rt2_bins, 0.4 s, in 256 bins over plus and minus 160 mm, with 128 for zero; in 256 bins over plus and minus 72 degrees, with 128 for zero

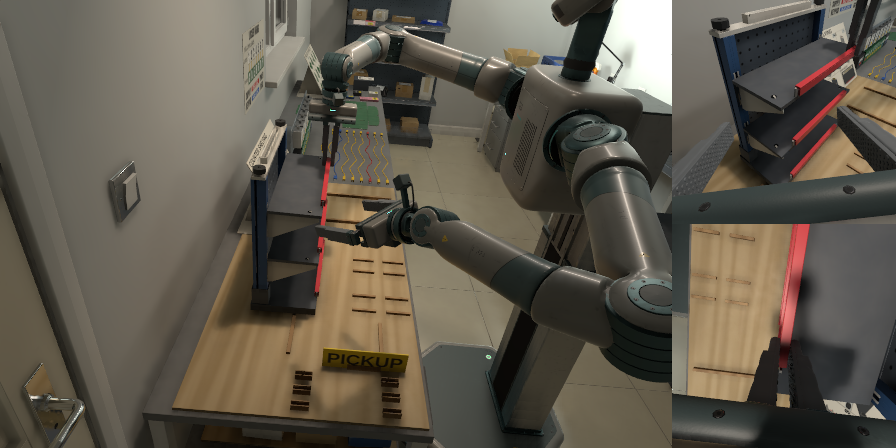R 603 -121 337, 1 8 -100, 100 2 2, 11. L 542 219 356, 61 -69 -39, -70 -70 13, 128. Base. Camera 550 1064 861, 1 -85 -53, -100 -6 7

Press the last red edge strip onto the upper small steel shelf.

0 128 128 129 128 128 128 255 128 128 128 128 128 128 0 128 128 128
